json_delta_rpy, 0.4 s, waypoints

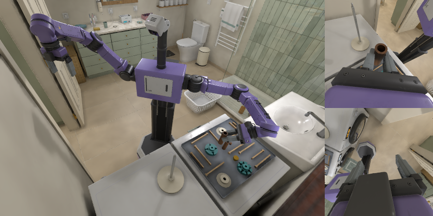R 431 -414 580, 0 0 -100, 0 -100 0, 94. L 424 445 318, 5 -85 -53, -100 -6 0, 27. Base. Camera 995 202 1022, -70 -13 -70, -22 97 4

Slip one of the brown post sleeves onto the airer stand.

{"right": {"position": {"x": 0.0, "y": -0.2, "z": -0.1}, "rotation": {"roll": 0.1, "pitch": 0.0, "yaw": 0.0}}, "left": {"position": {"x": 113.7, "y": -122.5, "z": 67.7}, "rotation": {"roll": 4.5, "pitch": -0.1, "yaw": 4.5}, "grip": 0.18}}
